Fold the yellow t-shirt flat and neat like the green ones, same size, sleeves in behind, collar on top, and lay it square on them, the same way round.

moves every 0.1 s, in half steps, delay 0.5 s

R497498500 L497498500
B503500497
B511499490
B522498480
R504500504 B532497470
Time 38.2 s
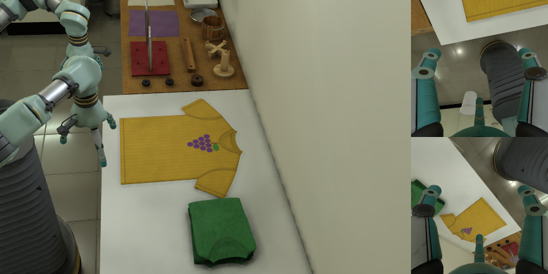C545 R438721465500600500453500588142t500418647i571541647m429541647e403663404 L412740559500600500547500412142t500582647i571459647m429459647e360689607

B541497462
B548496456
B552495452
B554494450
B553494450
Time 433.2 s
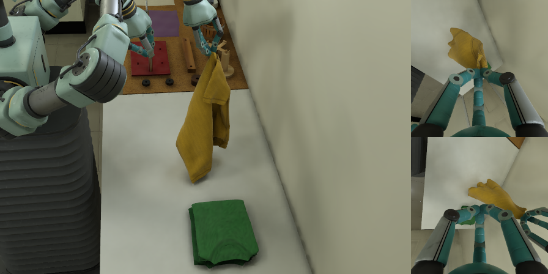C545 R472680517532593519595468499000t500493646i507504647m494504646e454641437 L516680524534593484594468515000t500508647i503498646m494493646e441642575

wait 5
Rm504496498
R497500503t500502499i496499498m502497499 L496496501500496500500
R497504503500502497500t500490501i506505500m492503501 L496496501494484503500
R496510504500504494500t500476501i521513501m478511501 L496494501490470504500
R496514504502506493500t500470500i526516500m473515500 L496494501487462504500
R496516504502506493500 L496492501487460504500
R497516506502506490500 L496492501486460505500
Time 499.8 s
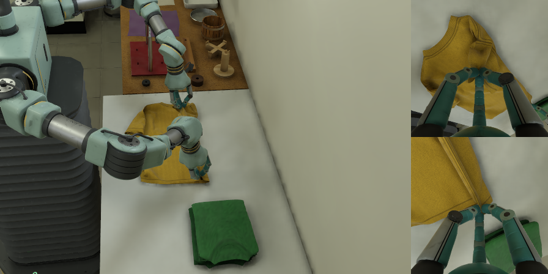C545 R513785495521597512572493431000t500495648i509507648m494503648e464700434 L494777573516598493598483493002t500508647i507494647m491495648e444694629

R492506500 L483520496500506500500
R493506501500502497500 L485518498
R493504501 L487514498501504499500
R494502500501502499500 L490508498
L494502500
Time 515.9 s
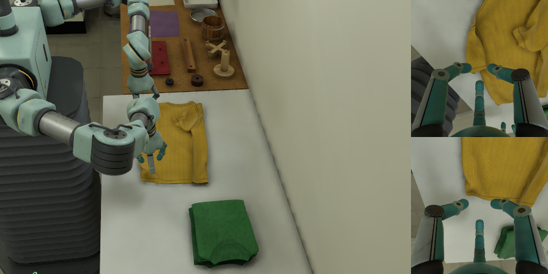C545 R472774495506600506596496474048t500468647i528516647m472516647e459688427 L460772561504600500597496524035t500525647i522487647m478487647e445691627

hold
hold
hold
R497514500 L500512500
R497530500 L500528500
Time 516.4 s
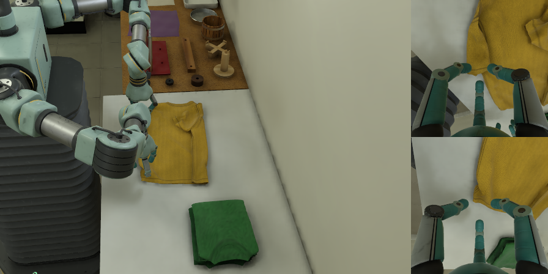C545 R467779496506599509599495489048t500468647i528516647m472516647e460691427 L458779559501600500597499525035t500525647i522487647m478487647e447697624

R496542498 L501538499
R497538500 L499536499
R494534500 L500532497
R494530500 L499528499
R494524500 L499524499e503512492
R494520500 L499520499e503510492
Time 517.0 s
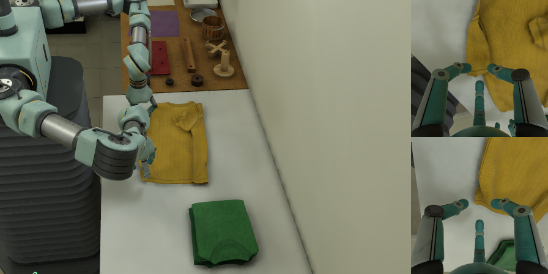C545 R467783496506599509599494490048t500468647i528516647m472516647e460694428 L458782559501600500597499525035t500525647i522487647m478487647e447700624

R497516500 L499516499
R497514500 L499512501
R497508500 L499506501
R496504501 L499504501
hold
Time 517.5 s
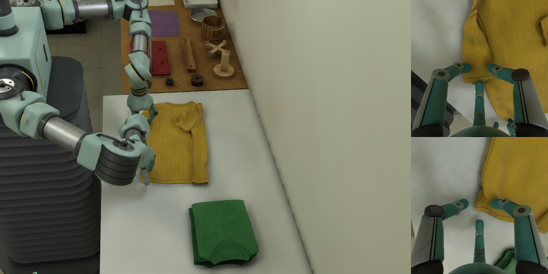C545 R466791496506599509599494490048t500468647i528516647m472516647e461699428 L459790558501600500597499525035t500525647i522487647m478487647e447704622

hold
Rt500499500
Rm500499500
hold
Rt500504500i496497500m504497500 Lt500496500i496502500m504502500
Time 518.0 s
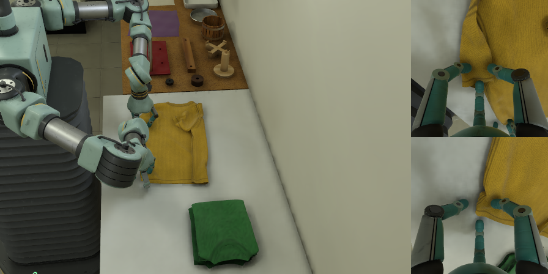C545 R466793495507599509599494490048t500468647i528516647m472516647e461701429 L459792558501600500597499525035t500525647i522487647m478487647e447705622

R499500501i495497500 Lt500495500i495503500m505502500
Rt500505500i495497500m504497500 Lt500495500i495503500m505502500
Rt500505500i495497499m504497500 Lt500495500i495503500m505503500
Rt500505500i495497499m504498500 Lt500495500i495503500m505503500
Rt500505500i495497500m504498500 Lt500495500i495503500m505503500
Rt500505500m504498500 Lt500495500i494503499m505503499
Rt500505500i496498500m504498500 Lt500495500i494503499m506503499
Rt500505500i495497499m504498500 Lt500495500i494503500m505503500
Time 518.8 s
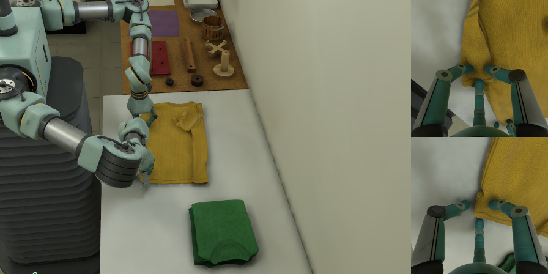C545 R466793495507599509599494490038t500474646i523513647m476513647e461701429 L459792558501600500597499525024t500520647i517490647m483490647e447705622

Rt500505500i495497499m504498500 Lt500495500m505503500
Rt500505500i495497500m504497500 Lt500494499i494503499m505504499
R499498501t500505500i496498500m504497500 Lt500493499i493504499m507504499
Rt500505500i495497500m504497500 Lt500497499i493504499m503502499
Rt500505500i495497499m505498500 Lt500493497i492504496m507505496
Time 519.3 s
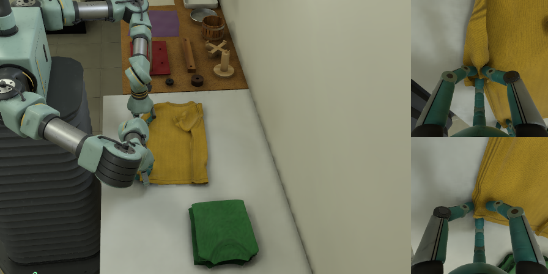C545 R466793496507599509599494490024t500481646i518510647m482511647e461701429 L459792558501600500597499525010t500513647i511494647m488493647e447705622

Rt500505500i494497499m505498500 Lt500486493i484509489m516510490
Rt500505500i494497499m505497500 Lt500480489i477513483m523514484
Rt500505500m505497500 Lt500479488i476514482m524515483
Rt500506499i499500499m505496499
Rt500507499m506496499 Lt500480489
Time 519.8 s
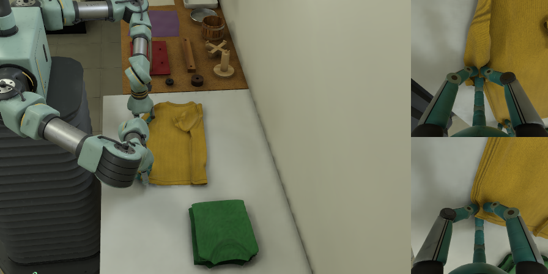C545 R466793496507599509599494490011t500489647i513507647m488507647e461701429 L459792558501600500597499525006t500511648i509495649m490493648e447705622

Rt500502499m507495499
Rt500509495i490494495m510493494
Rt500515491i482489490m518489488
Rt500521488i477487486m523485482
hold
R499500501m522485483
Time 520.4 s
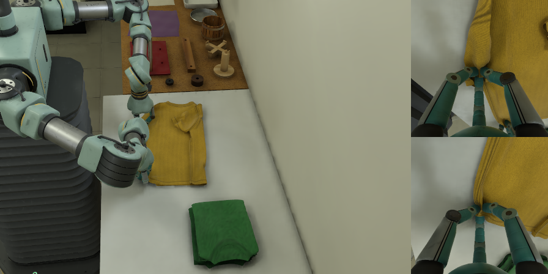C545 R466793496507599509599494490006t500492649i513507647m492506649e461701429 L459792558501600500597499525004t500510648i508495648m491494648e447705622

R500500503
hold
R500500503
R500500503
R501500504
L497502500
hold
R498500504
R500502506
hold
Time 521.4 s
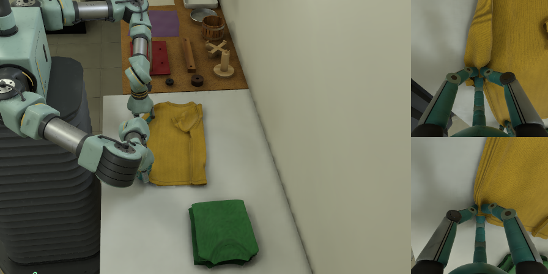C545 R466793496507599509599494490002t500493648i510506646m493506648e461701429 L459792558501600500597499525004t500510648i508495648m491494648e447705622

hold
hold
hold
hold
R500496500 L497494503500498500500
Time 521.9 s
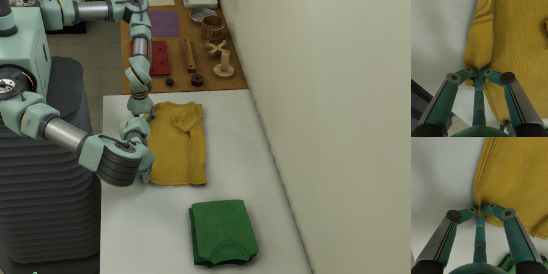C545 R467793497507599509599494490002t500493648i510506646m493506648e462701430 L459792558502600500597498525004t500510648i508495648m491494648e447705622

R499492499499500501500 L498486504500496500500
R499486496 L500476506500494500500
R496482496 L500470506500494500500
R496480493 L501468507500492500500
R496478493500500503500 L501466507500492500500
R500478492 L502468509500492500500
R502480493 L502468511500492500500
R503484492 L505472514500492500500
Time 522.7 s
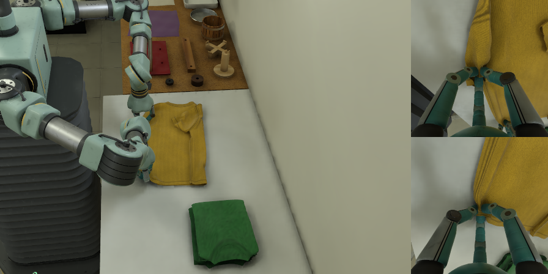C545 R467792496506599508599495490002t500493648i510506646m494506648e461699429 L459789559501600500596499528004t500510648i508495648m492494648e447703623

R502484493499500501500 L506474516500492500500
R505486493 L506478516500492500500
R505488493500500503500 L505482514500492500500
R505490493 L505484514500492500500
R503492494 L504488513500494500500
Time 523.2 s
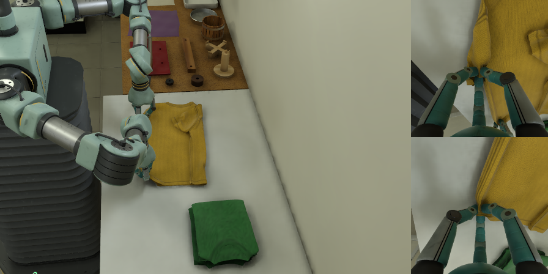C545 R467788494505600508599496490002t500493648i510506646m494506648e460696427 L460782561501600500594499534004t500510648i508495648m492493648e446699625

L502492509
L500496506
R499496499
hold
hold
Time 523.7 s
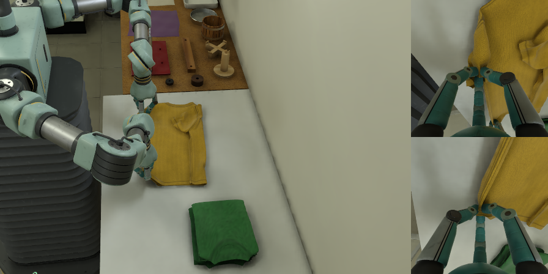C545 R468785493503600508599498490002t500493648i510506646m494506648e459695426 L462779564501600500592499540004t500510648i508495648m492493648e445697628

hold
R501496499499500501500 L501494504500496500500
R506494500499498501500 L505490506500490500500
R508492500500498503500 L510486507501486501500
R510490502498498504500 L512486508501484501500
R511488500498498504500 L514486509501482501500
R514488501498498504500 L515484508501480501500
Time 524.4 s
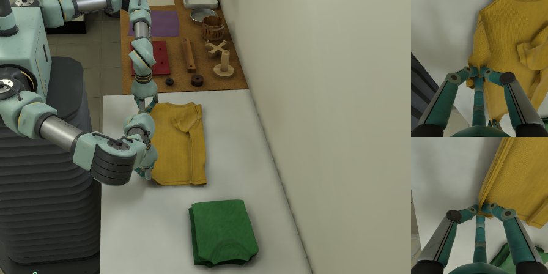C545 R469785492503600508599498490002t500493648i510506646m494506648e459694425 L462778564501600500592499540004t500510648i508495648m492493648e444696628

R513488502498498504500 L517484506499480501500
R515488502498498504500e507488510 L520484506499480501500
R517490504500498506500e509488516 L519486509500478503500m522515484
R518490502500498506500 L522486509501476501500
R517492504500496506500 L525486510501476501500
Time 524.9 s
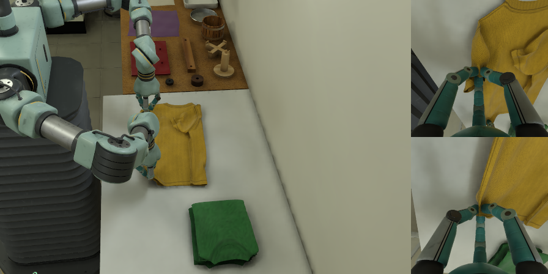C545 R471784492500600508600501491002t500493648i510506646m494506648e460693426 L465776565500600500586500550004t500509648i508495648m492493647e444695629

R518494502500496506500 L527490508500474503500
R520498504500496506500 L529492508499472501500
R520498504500496506500 L531496507499470501500
R520502504498496504500 L532498508499470501500
R520504504498496504500 L532502508499470501500
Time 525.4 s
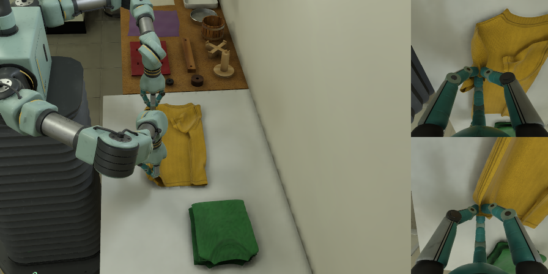C545 R475782493496600507600505493002t500493648i510506646m494506648e461690429 L470773567499600500576501564004t500509648i508495648m492493647e444694629

R520506504500496506500 L532504508499470501500
R518506502500496506500 L532508508500472500500
R518508502498496507500 L531512507500472500500
R515510502 L529514505499472499500
R514510503500496506500 L527516505497476500500
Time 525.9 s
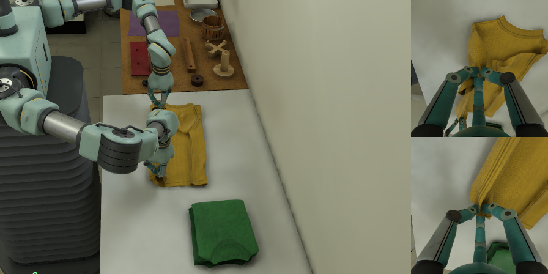C545 R480782493491599506600509496002t500493648i510506646m494506648e463691432 L477772569497600499560503580004t500509648i509496648m492493647e444696628

R511510503500496506500 L524518505497480500500
R511510503 L518520505500482500500
R510512502498498504500 L517520504500484500500
R508510500498498504500 L514520503500486500500
R506510500500498506500 L511520503500486500500
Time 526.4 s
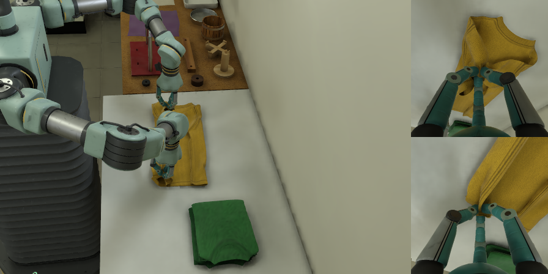C545 R484784494486599505599514499002t500493648i510506646m494506648e465692436 L485775570497600497541504591004t500509648i509496648m493493647e445699626

R506508500 L511520503500486500500
R504508502500498503500 L511516503500488500500
R504506502500498503500 L508516503500490500500
R501506501 L507514502500492500500
hold
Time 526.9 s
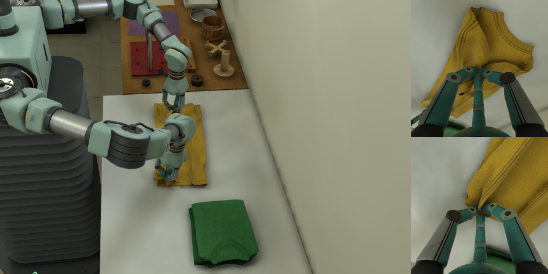C545 R487787494482598505598518501002t500493648i510506646m494506648e466695439 L490780571496600496529505596004t500509648i509496648m493493647e446704624

R499500501500498500500
hold
hold
hold
hold
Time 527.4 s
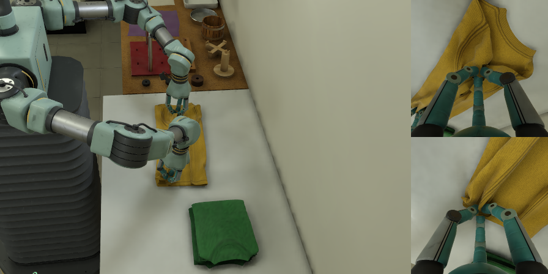C545 R488790495479598505598521502002t500493648i510506646m494506648e467697441 L492785571496600496520505598004t500509648i509496648m493493647e447707623

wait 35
R496494498497512500500
R494488497496522501500
R493486495496530501500
R493484495496530501500
R492486494494532500500
R495486494494532500500
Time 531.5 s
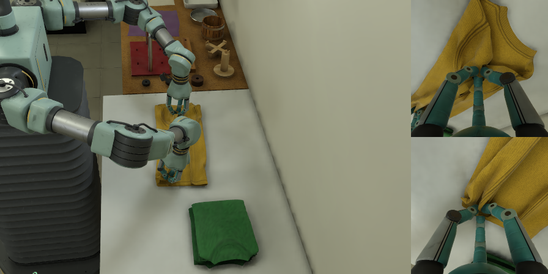C545 R489790495479598504598521503002t500493648i510506646m494506648e467697441 L493785571496600496520505598004t500509648i509496648m493493647e447707623

R493488495494532500500
R494488497496530501500
R494488497496530501500
R496488496496530501500
R496490496496532498500
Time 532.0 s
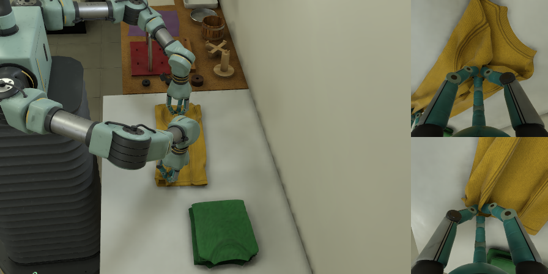C545 R488787494480598505596521480002t500493648i510506646m494507648e466695438 L493785571496600496520505598004t500509648i509496648m493493647e447707623

R496490496496532498500
R497492497494532500500
R497492497496530501500
R499494499496532501500
R499496499494532500500
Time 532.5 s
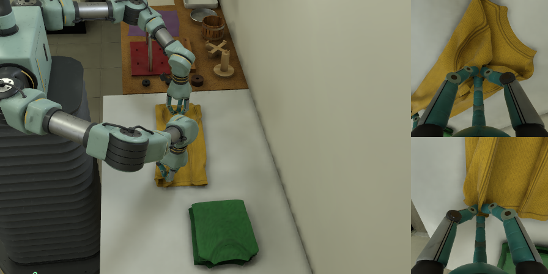C545 R487785493480598507588521457002t500493648i510506646m494507648e465695435 L493785571496600496520505598004t500509648i509496648m493493647e447707623

R501498499494532500500
R501498499494532500500
R501498499496534498500
R503498500496534498500
R503500500496532498500
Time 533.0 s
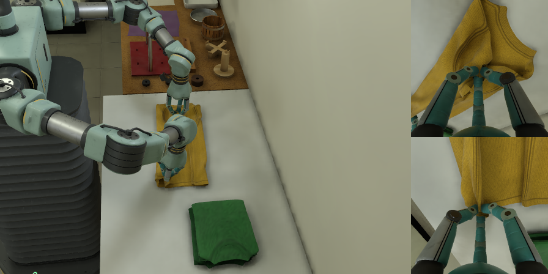C545 R487784492482598508574519435002t500493648i510505646m494507648e464695434 L493785571496600496520505598004t500509648i509496648m493493647e447707623

R506502500494532500500
R506502500494532500500
R506502500494534500500
R506502500496532498500
R506504500496532498500
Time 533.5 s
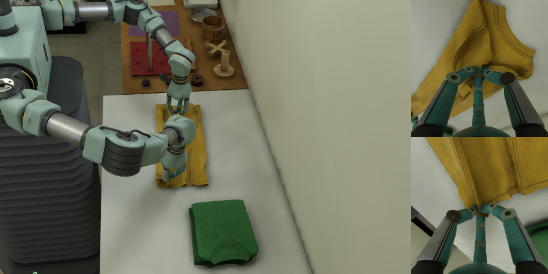C545 R488784492485598509555516418002t500493648i510505646m494507648e463695433 L493785571496600496520505598004t500509648i509496648m493493647e447707623

R506504500497532500500
R506504500497532500500
R504502502497522500500
hold
hold
